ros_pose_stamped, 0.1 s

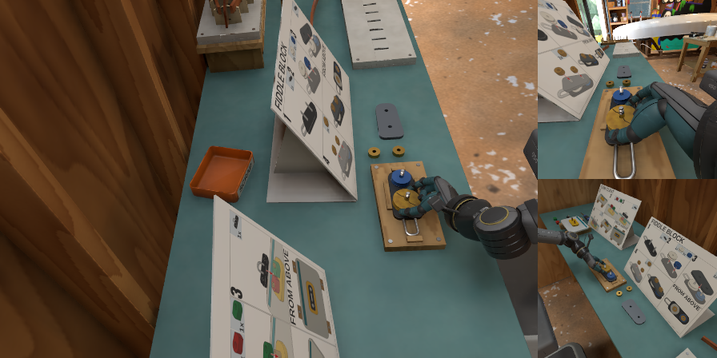R 491 106 39, 68 -31 -67, -42 -91 0, 31, tips 13 8 104, 13 67 105, 5 37 61. Base. Camera 675 615 724, 10 -65 -76, -99 -2 -12
pose: {position: {x: 0.4908, y: 0.1058, z: 0.0386}, orientation: {x: 0.892, y: -0.194, z: 0.398, w: 0.086}}
gripper: {position: 0.0313}
thumb: {thumb_x: 0.0126, thumb_y: 0.0081, thumb_z: 0.1044}
index: {index_x: 0.0127, index_y: 0.0674, index_z: 0.1055}
middle: {middle_x: 0.0051, middle_y: 0.0366, middle_z: 0.0611}
base: {forward: 0.0000, left: 0.0000, turn_left: 0.000}

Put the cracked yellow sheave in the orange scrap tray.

pose: {position: {x: 0.4907, y: 0.1057, z: 0.0458}, orientation: {x: 0.892, y: -0.194, z: 0.398, w: 0.086}}
gripper: {position: 0.0163}
thumb: {thumb_x: 0.0136, thumb_y: 0.0191, thumb_z: 0.1039}
index: {index_x: 0.0136, index_y: 0.0563, index_z: 0.1042}
middle: {middle_x: 0.0051, middle_y: 0.0366, middle_z: 0.0582}
